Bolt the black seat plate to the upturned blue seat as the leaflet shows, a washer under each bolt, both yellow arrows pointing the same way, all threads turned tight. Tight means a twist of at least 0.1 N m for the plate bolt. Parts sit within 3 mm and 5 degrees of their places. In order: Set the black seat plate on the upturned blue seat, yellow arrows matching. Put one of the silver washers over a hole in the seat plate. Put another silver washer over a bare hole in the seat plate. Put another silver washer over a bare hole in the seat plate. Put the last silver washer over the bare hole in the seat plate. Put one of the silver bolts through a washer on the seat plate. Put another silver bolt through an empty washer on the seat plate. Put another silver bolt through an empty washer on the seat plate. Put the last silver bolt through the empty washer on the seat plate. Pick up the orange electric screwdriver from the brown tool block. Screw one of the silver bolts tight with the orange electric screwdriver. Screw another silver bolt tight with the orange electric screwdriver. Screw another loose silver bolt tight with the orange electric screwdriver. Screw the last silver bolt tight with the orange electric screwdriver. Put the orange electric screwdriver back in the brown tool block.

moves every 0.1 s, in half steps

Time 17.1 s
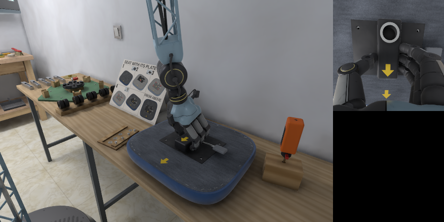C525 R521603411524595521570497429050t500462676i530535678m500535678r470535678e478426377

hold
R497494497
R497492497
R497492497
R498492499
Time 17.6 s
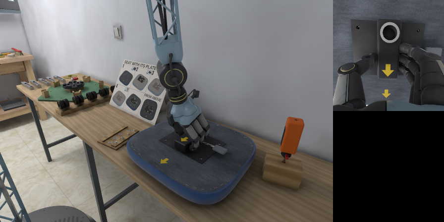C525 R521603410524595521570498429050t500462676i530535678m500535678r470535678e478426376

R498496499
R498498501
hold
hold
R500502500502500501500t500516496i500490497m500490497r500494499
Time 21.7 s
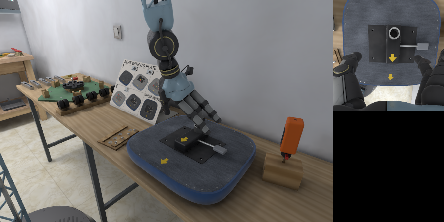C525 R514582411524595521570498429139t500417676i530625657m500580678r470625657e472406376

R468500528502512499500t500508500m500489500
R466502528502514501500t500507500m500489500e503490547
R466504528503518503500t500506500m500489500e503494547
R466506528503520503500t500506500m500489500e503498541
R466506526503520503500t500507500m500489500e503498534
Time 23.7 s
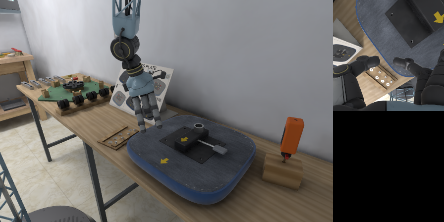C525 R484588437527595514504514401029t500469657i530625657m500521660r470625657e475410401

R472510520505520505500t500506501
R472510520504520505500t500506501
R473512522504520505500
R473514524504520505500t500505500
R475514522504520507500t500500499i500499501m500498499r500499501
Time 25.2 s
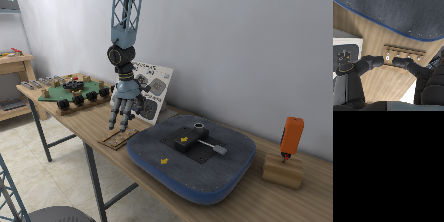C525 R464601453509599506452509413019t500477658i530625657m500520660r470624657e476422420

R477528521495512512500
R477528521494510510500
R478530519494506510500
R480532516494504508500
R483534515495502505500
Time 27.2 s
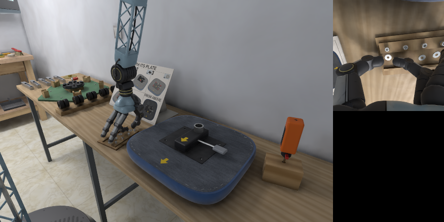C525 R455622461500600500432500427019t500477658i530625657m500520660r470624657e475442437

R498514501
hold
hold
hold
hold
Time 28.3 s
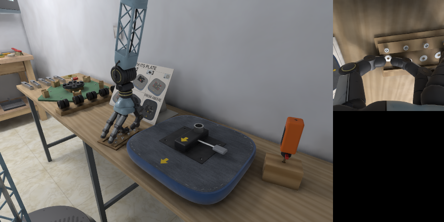C525 R455624461500600500431500428010t500482658i530625657m500515660r470624657e475444436

Rt500500499i500499501m500498499r500499501
Ri500495504m500498498r500497503
R500496500i500494505r500495504
R500488500t500502499i500493506m500496498r500494505
R501472498i500494505m500497499r500493505
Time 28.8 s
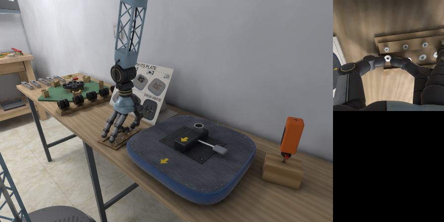C525 R455622461500600500431500428009t500481658i530619662m500514660r470619661e475443436

R504454493i500494505r500495504
R509440479503500495500t500503499i500493505r500495504e500440479
R515432463505498488500e509440443
R518434447510498483500r500495504e516448415
R526442437510496476500e517460404
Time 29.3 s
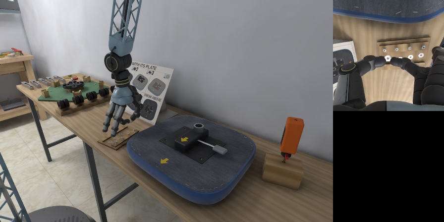C525 R459607453509599505432510427009t500482658i530611667m500514660r470612667e476429425

R529452434511494472500e513474411
R538458429508492471500e508478423
R553464421502490477500
R571474418494488487500
R586484422489488497500
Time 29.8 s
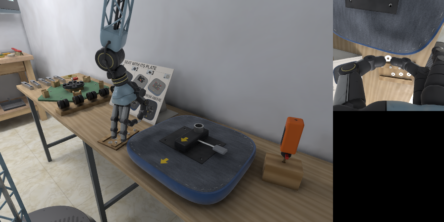C525 R472598433527596508442523422009t500482658i530611667m500514660r470610668e478421407

R588496436486488510500
R584504450485490521500e487466537
R579508462485492529500e485478566
R572512469488496530500
R568518475492496531500
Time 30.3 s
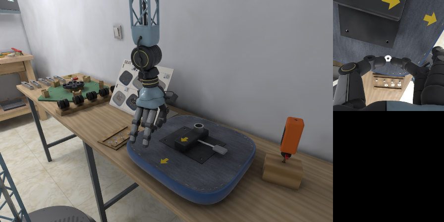C525 R492600421506600499446503416009t500482658i530611667m500514660r470610668e475415416

R553520481494498522500
R533520485497498511500
R516514489
R504506493
hold
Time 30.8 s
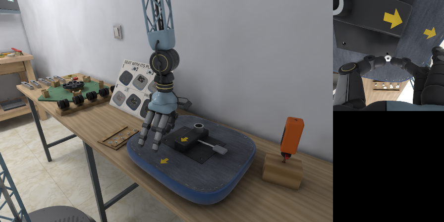C525 R498603418498600498447497415009t500482658i530611667m500514660r470610668e474421427

hold
R498512501
R498526501
R499534502
R501530502
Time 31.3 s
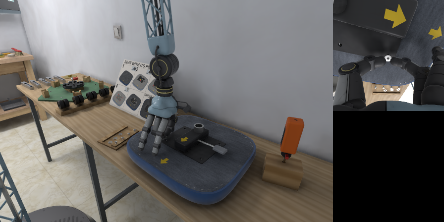C525 R498608419498600498447497415009t500482658i530611667m500514660r470610668e475425428

R498520501
R499510498
R499504498
hold
hold
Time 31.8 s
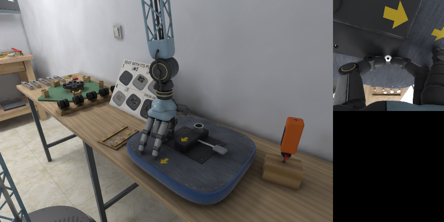C525 R498610419498600497447497416009t500482658i530611667m500514660r470610668e476428427

R500500500500500500500t500501500m500498499
Rt500500501m500499500
Rt500499500m500501500
hold
Rt500498500m500502500
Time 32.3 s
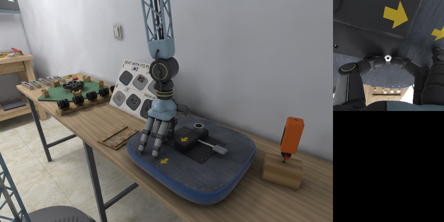C525 R498610419498600497447497416011t500481658i530611667m500515660r470610668e476428428

Rm500502500
Rt500498500
hold
R500494500
R498482501
R491466507499500498500t500501500i500502498m500501500r500503498
R477452515500500494500i500508494r500508494
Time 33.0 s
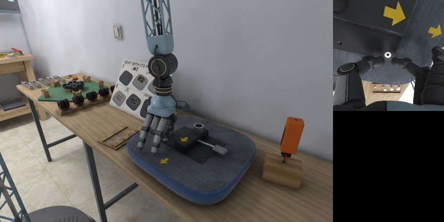C525 R497605419499600497447497416014t500480658i530611667m500517660r470611667e475424428

R462452521504502484500i500511492r500511492
R449462525506502476500r500510492e508454410
R445472526508502471500i500507495r500507494e512474401
R440476537512502470500r500503497e510494418
R425482550513504473500i500502498r500505496e512512432
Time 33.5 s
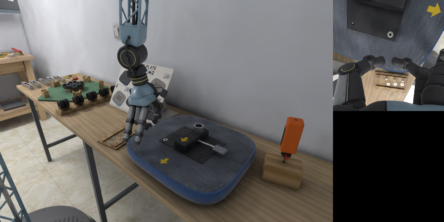C525 R484597427522598503446515417014t500480658i530624658m500517660r470620661e476415411

R410490558514504482500i500501499r500503497e513530457
R404502558512504492500r500505496e512538484
R406514559508504506500r500502498e508536514
R411526560501506518500e502530551
R414536557495506528500e493522587
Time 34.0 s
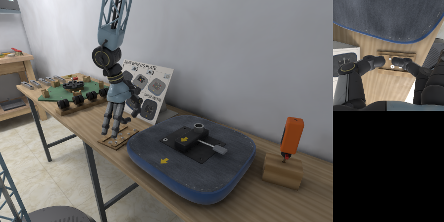C525 R460599442520598508442518421014t500480658i530624657m500517660r470624657e478422411

R421550553490504532500
R434558545488502530500e480536616
R450560537490500524500
R465556524494500514500
R480544512
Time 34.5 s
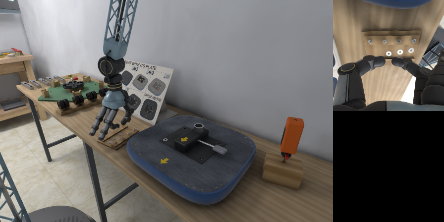C525 R446613452501600500439500421014t500480658i530624657m500517660r470625657e474432435

R487530506499500502500
R495514504
hold
hold
hold
R499512498500498500500t500498500m500502500
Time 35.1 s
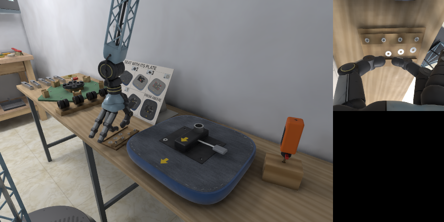C525 R445616452500600500439500421014t500480658i530624657m500517660r470625657e474436437

R499526498500494500500t500497500m500503500
R499534498500494500500
R502532499500496500500
R500524500
R500514500
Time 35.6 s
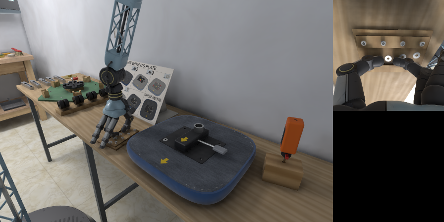C525 R445623452500600500442499419019t500478658i530624657m500520661r470625657e474443438

hold
hold
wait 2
Rt500505500m500496500
Rt500506500m500495500
Rm500495500
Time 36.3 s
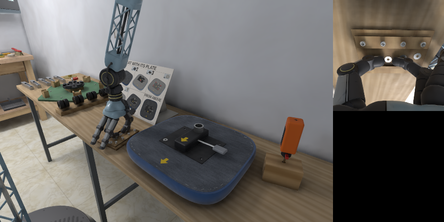C525 R445624452500600500442500419014t500480658i530624657m500518660r470625657e474444438

Rt500504500m500495500
Rt500499500m500499500
Rt500500499i500497502m500497498r500497502
R500498500i500494505r500493506
R500490500t500502499i500493506m500496498r500493506
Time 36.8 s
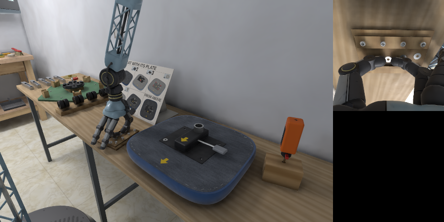C525 R445624452500600500442500419011t500481658i530622659m500515660r470622659e474444438

R502474499i500493505r500493505
R506456498i500492506m500497499r500493505
R515440496501500498500r500494504
R531426493505500495500e499422473
R549422490509502487500i500497502r500497502e508426438
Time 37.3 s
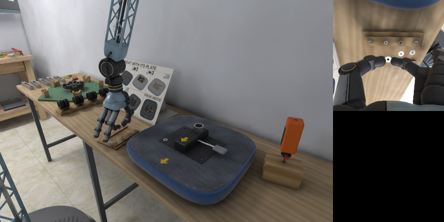C525 R448612452502600501442502419010t500482658i530612666m500515660r470612666e474431435

R567426488513504478500
R579438484515506471500
R588450482514508469500
R595462484511512474500
R601472484508512483500
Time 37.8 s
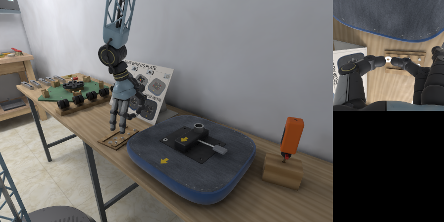C525 R469596448524597510440523424010t500482658i530611668m500515660r470611667e478421410

R603480484504512493500e495472476
R605488481499512498500e491470507
R598494485497512503500
R584500487494510510500
R572504488494508514500
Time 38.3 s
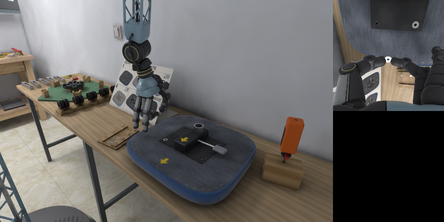C525 R494594443525597507432523430010t500482658i530611668m500515660r470611667e476415412

R562506493492506517500
R555508495492506517500
R547508497494504516500
R543510496494504516500
R542510495492502517500e467538611
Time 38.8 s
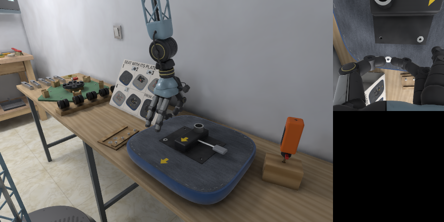C525 R507596441510599502427509433010t500482658i530611668m500515660r470611667e469416440

R542512495492502517500
R548522493492502517500
R549528490492502517500
R538528494
R520522497
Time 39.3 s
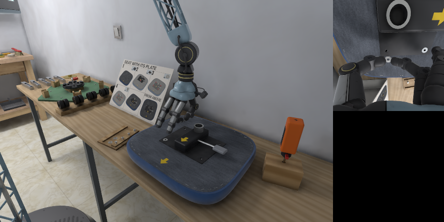C525 R519601440496600496426495433010t500482658i530611668m500515660r470611667e465431455

R505512496
hold
hold
hold
R500512500
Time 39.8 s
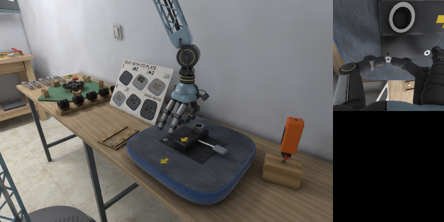C525 R519603440497600496426495433010t500482658i530611668m500515660r470611667e465433455

R501524498
R499532498501500502500
R499530498
R500520500
R500510500
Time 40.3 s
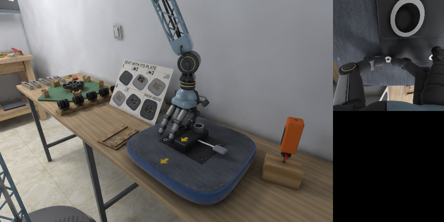C525 R519609439496600496426495433010t500482658i530611668m500515660r470611667e467439455

R500504500
hold
hold
Rm500498499
Rt500501500m500499500
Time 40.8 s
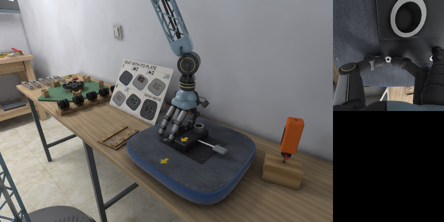C525 R519610439496600496426495433010t500482658i530611668m500515660r470611667e467440454

R500496500t500499500m500501500
R500486500
R498472501t500498500m500502500
R485456500499500498500t500499500i500505496r500505497
R469446502501500496500i500509493r500509494
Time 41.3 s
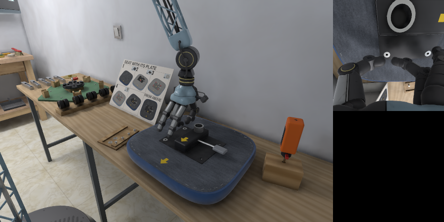C525 R518603440497600496426495433013t500480658i530612666m500517661r470613666e466434455

R455454504501500487500i500511492r500511492
R448470500500500479500r500508493
R442482500499498475500i500506495r500505495
R439482498499498473500r500503497
R430486501499496475500e530458398
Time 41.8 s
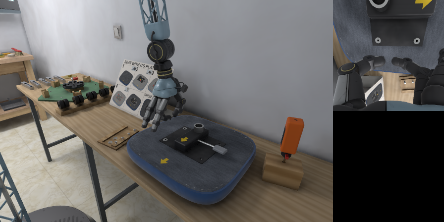C525 R504596440517599496427510433014t500480658i530623658m500517661r470623658e467416444

R422488503501496475500i500502499e528478407
R412492506502496479500e519494441
R401496509503494487500r500501500e512504468
R390504508503494495500e510514483
R385512505501492504500e509522489
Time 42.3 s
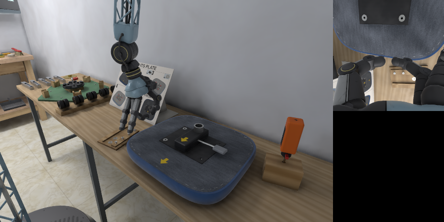C525 R479595442529596499432520429014t500480658i530625657m500517661r470625656e472414430

R385520503501492512500e509526495
R387530504502494522500e507528504
R391538505502496529500e507534509
R399548503500496531500e506544515
R409558502498496532500e508556514
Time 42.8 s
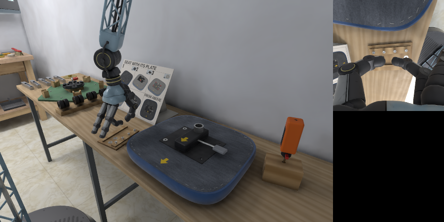C525 R451605443509600501433507426014t500480658i530625657m500517661r470625657e473423432

R430560503498496523500e508564512
R451554503500498515500e507560509
R469542500e505548505
R484528500e504532501
R494516500e502516501
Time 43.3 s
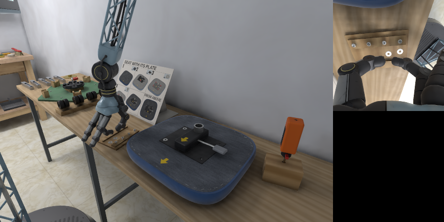C525 R442615444500600500434500425014t500480658i530625657m500517661r470625657e475436434

Re501508498
hold
hold
R498512501500498500500t500498500m500502500
R498524501498496501500t500497500m500503500
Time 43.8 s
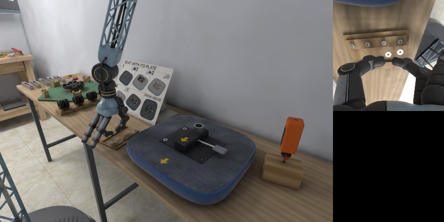C525 R441618444500600500434500425015t500480658i530625657m500518661r470625657e475438434

R498534499498494501500
R500532500500496500500
R499524498
R500512500
R500504500
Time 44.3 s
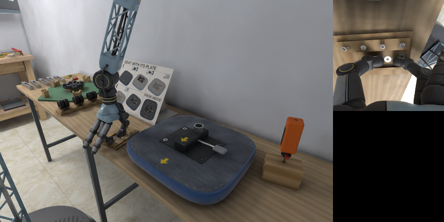C525 R441624444500600500436500423019t500478658i530625657m500520661r470625657e475445435

hold
hold
Rt500503500m500498500
Rt500506500m500494500
hold
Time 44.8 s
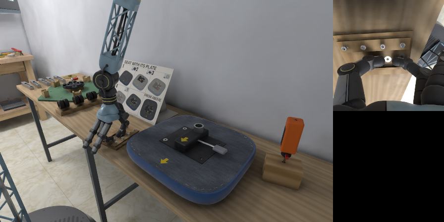C525 R441624444500600500436500423013t500480658i530625657m500517660r470625657e475445435

Rt500505500m500494500
Rt500504500m500494500
Rt500499499m500498499
Rt500500498i500498502m500496497r500497503
Ri500495504r500494505
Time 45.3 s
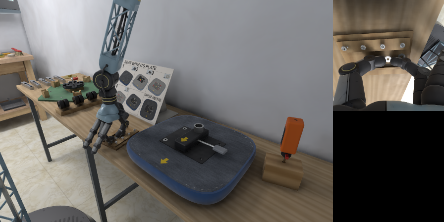C525 R441624444500600500436500423009t500481658i530624658m500514660r470624658e475445435

Rt500503499i500494505m500496498r500494505
R500492500i500495504r500495504
R502480499i500493505r500494504
R509462495r500494504
R520448490i500494505r500494504
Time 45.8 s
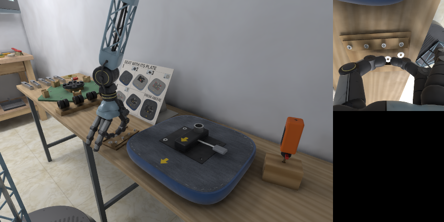C525 R442619443500600500436500423009t500482659i530614665m500514660r470614665e475441434

R539436477503500495500i500495503r500496503
R559430467505500488500
R575434456507502481500i500499500e511434412
R586444451508504477500i500499500e509448406
R592456451507506473500e509462404
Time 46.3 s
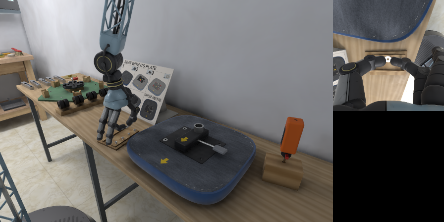C525 R460603433514599505436513424009t500482659i530610667m500514660r470611667e477424418

R599462452505506474500e505470413
R602468455502506479500e500472434
R607472458501506483500e497468451
R606476462499506488500
R610478463498508492500
